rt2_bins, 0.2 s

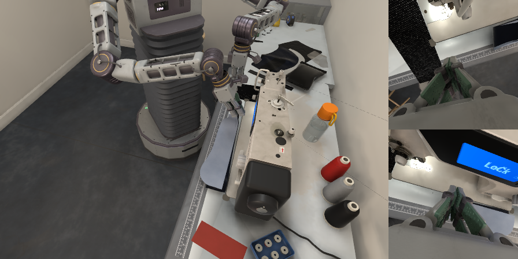R 667 22 891, 36 35 -86, 71 -70 1, 1. L 512 126 896, 8 -4 -100, 70 -71 9, 0. Camera 1102 -406 1490, -56 30 -77, 47 88 0

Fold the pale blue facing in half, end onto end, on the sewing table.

0 151 101 129 131 125 126 254 155 102 128 123 122 127 254
